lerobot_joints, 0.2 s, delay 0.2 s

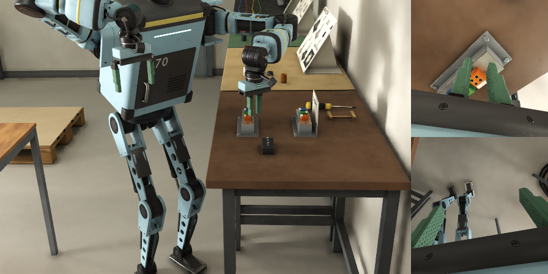R joints 2 127 29 121 123 -77 42, 381 -322 278, 0 0 -100, 0 -100 0, 110. L joints 109 33 -97 106 87 -83 62, 457 124 88, -1 0 -100, -20 -98 0, 22. Torso joints 457. Base. Camera 1717 -1111 758, -72 57 -40, 63 77 -3
{"right_j1.pos": 1.7, "right_j2.pos": 127.4, "right_j3.pos": 28.8, "right_j4.pos": 120.7, "right_j5.pos": 123.4, "right_j6.pos": -77.1, "right_j7.pos": 42.4, "right_grip.pos": 100, "left_j1.pos": 109.0, "left_j2.pos": 32.6, "left_j3.pos": -96.8, "left_j4.pos": 105.7, "left_j5.pos": 87.2, "left_j6.pos": -83.4, "left_j7.pos": 62.0, "left_grip.pos": 20, "t1.pos": 457.0, "forward.pos": 0.0, "left.pos": 0.0, "turn_left.pos": 0.0}

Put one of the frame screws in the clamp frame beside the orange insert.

{"right_j1.pos": 1.8, "right_j2.pos": 127.4, "right_j3.pos": 28.8, "right_j4.pos": 120.7, "right_j5.pos": 123.4, "right_j6.pos": -77.2, "right_j7.pos": 42.3, "right_grip.pos": 100, "left_j1.pos": 108.0, "left_j2.pos": 21.5, "left_j3.pos": -95.4, "left_j4.pos": 83.7, "left_j5.pos": 88.2, "left_j6.pos": -84.0, "left_j7.pos": 92.6, "left_grip.pos": 20, "t1.pos": 456.4, "forward.pos": 0.0, "left.pos": -0.2, "turn_left.pos": 0.0}
